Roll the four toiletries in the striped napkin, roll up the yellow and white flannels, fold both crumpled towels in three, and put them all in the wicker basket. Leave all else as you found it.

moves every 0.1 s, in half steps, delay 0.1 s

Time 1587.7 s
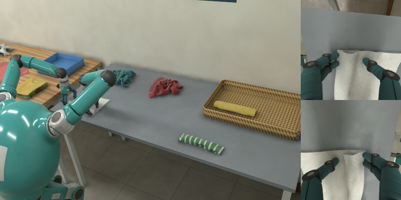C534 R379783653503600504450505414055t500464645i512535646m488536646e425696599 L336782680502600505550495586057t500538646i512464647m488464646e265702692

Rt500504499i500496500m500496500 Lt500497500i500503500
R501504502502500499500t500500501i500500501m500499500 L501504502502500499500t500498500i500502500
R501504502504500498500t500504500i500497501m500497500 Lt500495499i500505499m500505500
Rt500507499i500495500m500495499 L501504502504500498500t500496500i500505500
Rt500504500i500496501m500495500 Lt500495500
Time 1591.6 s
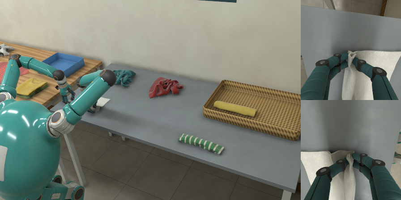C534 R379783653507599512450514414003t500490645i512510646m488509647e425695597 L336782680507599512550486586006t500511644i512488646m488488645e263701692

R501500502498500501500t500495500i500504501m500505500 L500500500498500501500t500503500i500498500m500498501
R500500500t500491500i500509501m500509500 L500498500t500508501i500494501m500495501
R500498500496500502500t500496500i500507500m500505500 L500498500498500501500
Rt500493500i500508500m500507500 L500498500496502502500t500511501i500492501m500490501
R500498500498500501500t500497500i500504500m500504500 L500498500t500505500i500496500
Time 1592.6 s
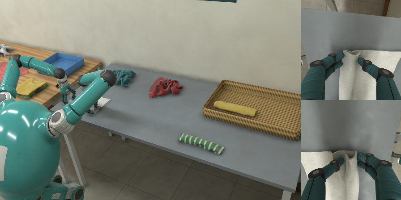C534 R380781653505600508450510414035t500474645i512526647m488525647e425695597 L336781680504600508550491586038t500527645i512475647m488470647e264701692

R501472502496500502500t500497500i500503500m500503500 L501472502498500501500t500503500i500497500
R501468502i500502500 L502468504
R504472507498500501500t500501500i500499500m500499500 L504472507496500502500t500499500i500501500m500503500
R512480523496500502500t500501500m500499500e495494503 L510480522495500503500t500496499i500504499
R522486540493500504500t500503500i500497500m500497500e493502513 L518488538495500503500t500497500i500503500m500503500
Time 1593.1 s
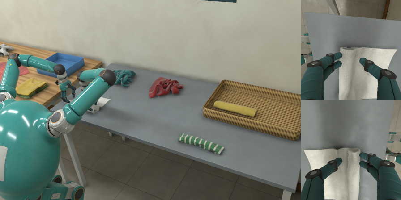C534 R380774654504600506450507414041t500471645i512528647m488528647e425693596 L337774681503600505551494586041t500530645i512472647m488471646e263699691

R528492548493498504500t500503499i500497499m500497499e494512522 L525494546493500504500t500498500
R529496550493498504500t500503500i500497500m500497500e495516523 L526498547493500504500t500495499i500504499m500504499
R529502550495500503500e490516528 L526502547495500503500t500499500i500501500m500501500
R529508550t500502500i500498500m500498500e490518528 L523508547t500496499i500503499m500503499
R530514547t500502500i500498500m500498500e493520524 L523512547t500500501i500500501m500500501
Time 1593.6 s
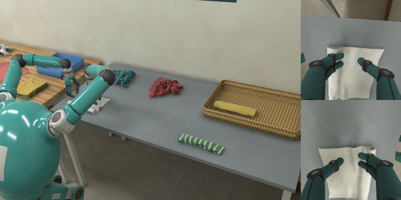C534 R388773667500600500450500413034t500474645i512525647m488525647e423697603 L344773694500600499551500586033t500525645i512476646m488475646e270703692

R528516544e493520524 L523516542t500497500i500503500m500502500
R524514535t500503500i500497500m500498500e492516523 L519514535t500500501i500500501m500500501
R516508525t500499500i500499500m500501500 L513510525t500496499i500503499m500503499
R508506514t500500501m500500501 L505506513t500501500i500499500m500501500
Rt500499500i500501500m500500501 Lm500501500
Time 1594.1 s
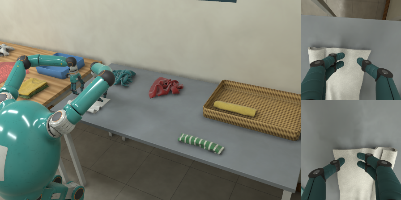C534 R394777676501600500450500413029t500476645i512522647m488523646e421701608 L348776703500600499551500586028t500522645i512478646m488476646e275706693

Rm500499500
hold
L500500500
R501504502 L501504502
R502508504 L502508504
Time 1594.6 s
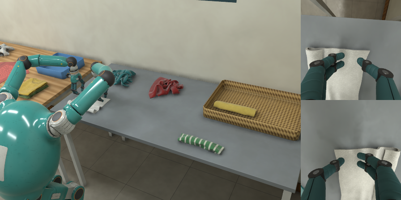C534 R394777676501600500450501413030t500476645i512523647m488522647e421701608 L349777703501600500551500586030t500524645i512477646m488477646e275706693

R502514504 L503514505
R503520505499500503500 L503518505
R505522504 L503522505
R505520504 L504520507
R502516504 L503516505
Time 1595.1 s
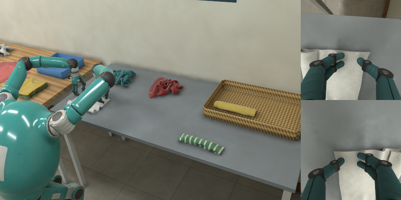C534 R395782678500600500450500413030t500476645i512523647m488522647e422704609 L349781704500600500551500586030t500524645i512477646m488477646e276709694

R502512504500502500500 L502510504501500502500
L501506502
Rm500501500
Li500501500
Rt500500501
R500502500 Li500500501
R500504500t500504499i500497499m500497499 L500504500t500497499i500503499m500503499
R500506500t500508497i500493498m500493498 L501506502t500492498i500506498m500506498
Rt500511497i500491498m500491498 Lt500490497i500508498m500508498
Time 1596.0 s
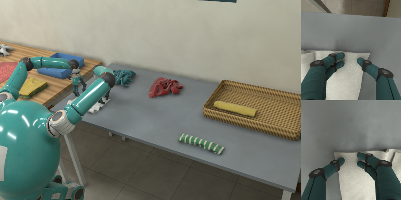C534 R395783678500600500449500414028t500477645i512522646m488522646e422705610 L350783705500600500551500586028t500523645i512478646m488478646e277710694

Rt500508498 Lt500491498m500507499
R501506502t500503500i500496500m500496500 L500506500t500495499
Lt500499500
Rt500498501i500500501m500500501 Lt500502501i500500501m500500501
R500506500i500501501m500501501 L499506503t500503502i500499501m500499501
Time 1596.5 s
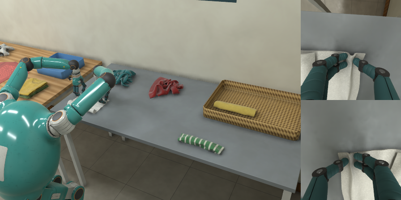C534 R395784678500600500449500414012t500485643i512514645m488514645e422705610 L350783705500600500551500586013t500515643i512484645m488485645e277710694

Rt500497501 Lt500503502i500498501m500498501
R501508502i500502501m500502501 Lm500498501
Rt500497501i500503501m500503501 Lt500503501i500498501
Rt500496502i500503502m500503502 L500508500i500497502m500497502
Ri500503502m500504502 Lt500504502i500498502
R500506500t500499501i500502501m500502501 Li500497502
Rt500503499i500499500m500498500 Lt500498500i500500501m500500501
Rt500506498i500496499m500496499 L499508503t500494498i500503499m500503499
Rt500508498i500495499m500494499 Lt500491496i500506498m500506498
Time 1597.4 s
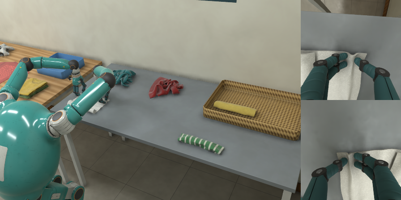C534 R395784678500600500449500414012t500485644i512514645m488514645e422705610 L350783705500600500551500586014t500515644i512485646m488485646e277710694

Rt500507498i500495499 Lt500491497
Ri500495499m500496499 L500506500
R501506502t500504499m500496499 Li500503500m500503500
Rt500504499i500496499 Li500503500m500503500
R501508502m500496499 L501506502t500497499i500504499m500504499
Rt500504499i500496499m500496499 L501508502t500496499i500504499m500504499
hold
Rm500495499
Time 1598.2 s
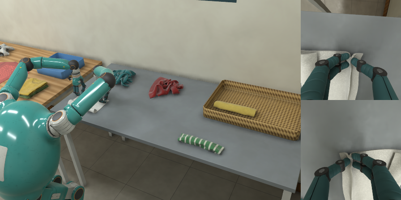C534 R395784678499600500449500414002t500491643i512509644m488510645e422705610 L350783705500600500551500586002t500508643i512489645m488489645e277710694

Rt500505498i500496499
Lt500496499i500504499
Lm500504499
R502506499
Ri500496499
R501508502 Lm500505499
hold
Ri500496499 Lt500496498
Li500505499
R503506501 L501506502
R501500502 L501500502
R501492502 L501492502
R500482500m500495499 L499480503500498500500t500495499
R500470500500498500500i500496499 L498470501
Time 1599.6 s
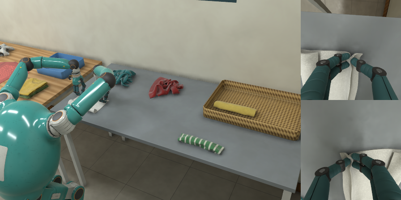C534 R395782678499600500449500414001t500491643i512509645m488509645e422705610 L350781705500600500550500586001t500508643i512490645m488490645e277709694

R500464500 L500464500
R501462502t500506498 L502460499499500498500t500495498i500505498m500505498
R502454504499500498500i500495498e492476493 L503452501i500506498m500506498
R502444504m500495498e490474494 L501444502
R502442504e490476494 L499440503
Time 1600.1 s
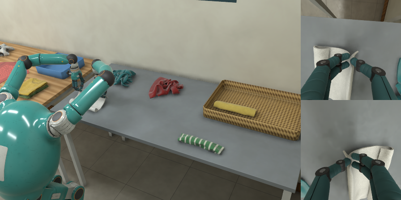C534 R395770679500600500450500413000t500491643i512509645m488508645e420700608 L350769705501600500550500587000t500508643i512490645m488490645e276704692

R502442504500500500500e492478493 L501442502t500494498
R503442505e489478497 L502442504
R503442505 L502442504
R504444507 L503444505m500506498
R506442511 L506442511
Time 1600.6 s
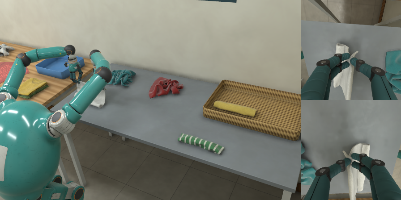C534 R396754680500600500450500414000t500491643i512509645m488508645e417694608 L350753706501600500550500587000t500507644i512490646m488490645e277698690

R508444514 L508444514t500494497
R510444518e476484511 L509446516i500507498
R511446517e474482512 L509446516
R511446517e474488514 L509444516
R511446517e471490518 L510444518
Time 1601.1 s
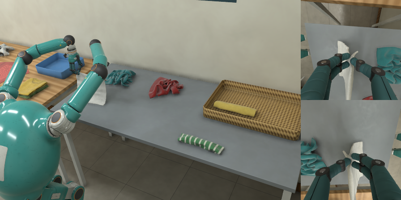C534 R399739685500600500450500414000t500491643i512509645m488508645e411691611 L353738710500600500550500587000t500507644i512490646m488490645e283694686

R510448518e466490521 L510448518t500493497
R508456514 L508458514
R506468511 L505470509
R503484505 L503484505m500507498
R501496502
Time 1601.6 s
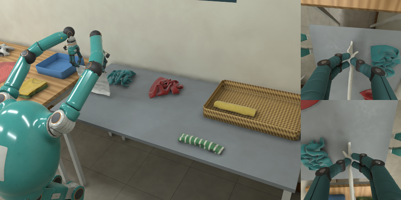C534 R400729688500600500450500414000t500491643i512509645m488508645e405689615 L355728714500600500550500587000t500507644i512490646m488490646e290692682

L500500500
hold
hold
hold
hold
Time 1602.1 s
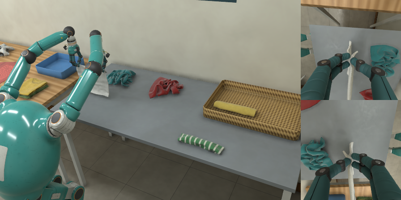C534 R400729688500600500450500414000t500491643i512509645m488508645e405689615 L355728714500600500550500587000t500508644i512491646m488491646e290691682

hold
R497508495 L497506495
R494516489 L494516489
R490524482501498502500 L490524482
R485530476 L487530475
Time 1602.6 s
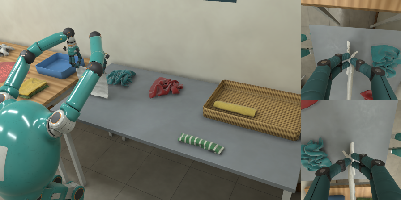C534 R399732686500600500450500413000t500491643i512509645m488508645e408689612 L353731711500600500550500587000t500508644i512491646m488491646e286692684

R484534470 L484534470498500501500
R484536470496500502500 L484536470496500502500
R482536471e519500481 L484536470496500502500
R482536471496502502500 L484536470496500502500e474502507
R483534468496502502500t500506498 L482534471495500503500
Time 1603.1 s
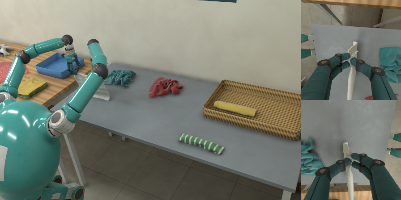C534 R394742678499600498450498413000t500491643i512509645m488508645e415689606 L349741703499600498550502587000t500508644i512491646m488491646e277693687

R483534468495500503500 L482532471
R484534470 L484536470496500502500
R482534471496500502500 L482536471496500502500
R482536471497500504500i500494498m500494498 L481536469495500503500
R484536470496500505500 L481534469
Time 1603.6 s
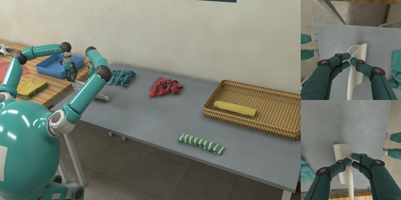C534 R390751670497600495450494414000t500492643i512509645m488508646e420692602 L344750695497600495550506586000t500508644i512490646m488491646e271695689

R484534470495500503500e510504490 L484534470496500502500
R482534471t500507498e509502491 L484534470495500503500
R482532471495500503500e510506493 L484534470493500504500
R485532472491500505500t500507497e508510498 L483532473493500504500
R485530472491500505500i500493497m500493497e508510498 L486530474493500504500i500507497
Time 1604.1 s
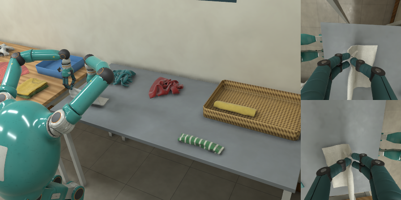C534 R385760662494599490450489414000t500492644i512509646m488509646e423693600 L339759687494599490550511586000t500507644i512490646m488491646e268698691

R483530473491500505500t500507497e508510498 L486530474491500505500
R485530472492500507500e508510498 L485530472491500505500
R485530472491500505500 L484530470491500505500
R485530472491500505500 L485530472491500505500
R483530473489500506500 L484530475489500506500
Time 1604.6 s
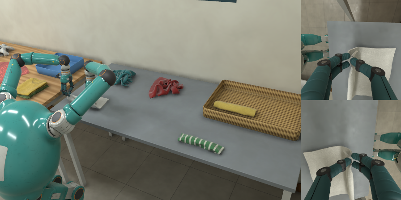C534 R381768654490598483451480415000t500492644i512509646m488509646e425696600 L335767679490598483549520585000t500507644i512490646m488491646e266701692

R487528480485500510500 L487528480484500509500
R492526489480500513500 L491526487477500512500
R499520498474500514500 L498522496474500514500
R502514504470498516500 L504516503470502516500
R504512507469498519500e484532538 L504512507468502517500
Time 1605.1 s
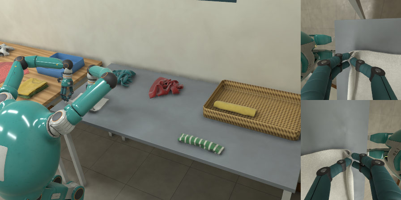C534 R378774651479591463455458421000t500492644i512509646m488509646e424704606 L333773676479590463546543578000t500507643i512490646m488490646e271708694

R507510508471500518500 L504510507471500518500e542526502
R506508506475500513500 L504508507476500515500
R503506505482500510500 L503504505482500510500
R499502503491500505500
R500500500 L500500500
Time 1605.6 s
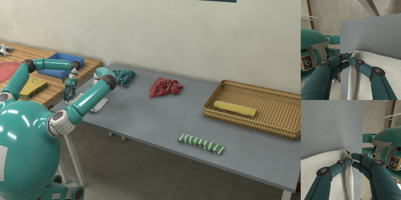C534 R379776652469579447461439432000t500493644i512509646m488509646e421711613 L334775677469579446540562568000t500507643i512490646m488490646e279714695

hold
hold
hold
hold
R501502502495500503500 L500504500496500505500
R501504502489500506500 L501508502490500507500
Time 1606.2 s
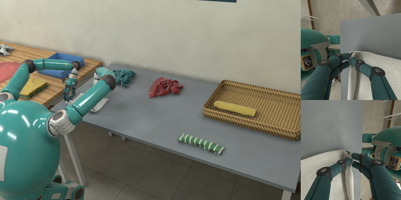C534 R379776651469579447461438432000t500493644i512509646m488509646e421711614 L334775677469579447540562568000t500507643i512490646m488490646e280714695

R502510504482500510500 L500512504483500511500
R502510504481500510500 L500512504481500510500
R503512505482500510500 L502514504482500510500
R504510507486500508500 L503512505486500508500
R505510509491500505500 L505508509492500507500
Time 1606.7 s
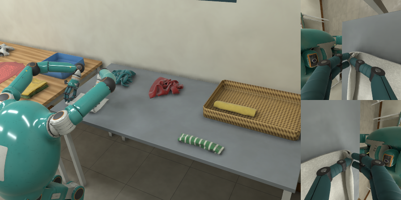C534 R380778652463567436466426442000t500493643i512509646m488509646e418719619 L334777678463567436534574558000t500507643i512490646m488490646e286722695

R505508509495500503500 L505506509
R505504509 L505504509498500501500
R506502511 L506504511
R506502511 L506502511
R506504511502500499500 L506502511502500499500
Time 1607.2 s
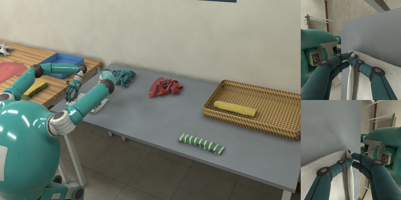C534 R381779655461564433468423445000t500493643i512509646m488509646e415722622 L335779680461564434532577556000t500506643i512490646m488490646e290724694

R506504511 L506504511
R506504511502500499500e491498505 L506504511502500499500
R507506510504500498500 L506504511504500498500
R507504510504500498500 L506504511
R505504509505500497500 L507504508505500497500
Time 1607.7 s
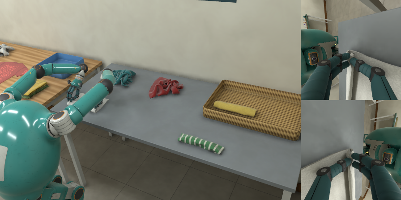C534 R383780658462566435467425443000t500493643i512509646m488509646e414723623 L337780683462566435533575557000t500507643i512490646m488490646e292725693

R505504509505500497500 L505504509507500496500
R504502507505500497500 L504502507
R503502505504500498500 L503504505504500498500
R502502504
hold
